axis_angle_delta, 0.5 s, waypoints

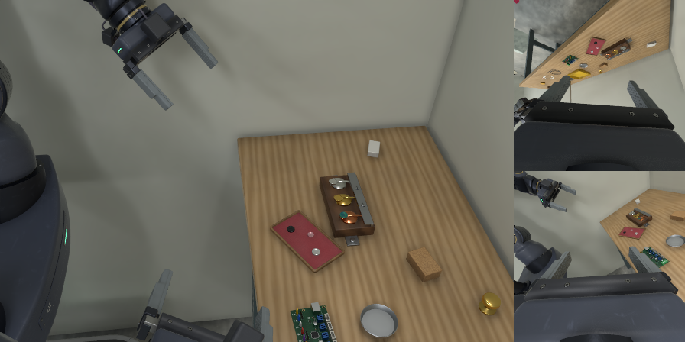R 424 -193 240, 13 93 -34, 89 -26 -38, 110. L 400 221 270, 61 -39 -68, 65 74 16, 110. Camera 437 -516 744, 8 72 -68, 99 -11 0

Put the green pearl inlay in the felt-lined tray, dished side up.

right position: 0.0 0.0 0.0; rotation: 0.08 -0.91 0.40 0.1
left position: 3.0 -2.0 -1.0; rotation: 0.81 -0.13 -0.57 9.6
